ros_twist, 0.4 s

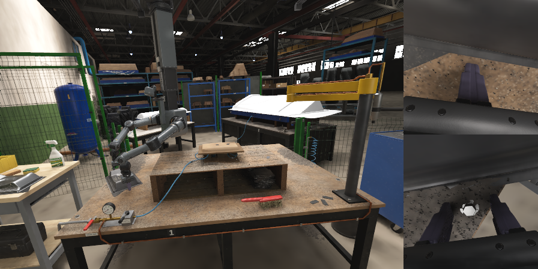R 564 -269 757, 0 0 -100, 100 3 0, 60. L 551 188 757, 0 0 -100, -100 -4 0, 0. Base. Camera 748 1624 1507, -55 -80 -24, -81 58 -6

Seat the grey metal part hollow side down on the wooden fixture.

right_twist: {linear: {x: 0.000, y: 0.020, z: -0.002}, angular: {x: 0.00, y: 0.00, z: 0.00}}
right_gripper: {position: 0.060}
left_twist: {linear: {x: -0.001, y: -0.020, z: -0.007}, angular: {x: 0.00, y: 0.00, z: 0.00}}
left_gripper: {position: 0.000}
cmd_vel: {linear: {x: 0.000, y: 0.000}, angular: {z: 0.000}}
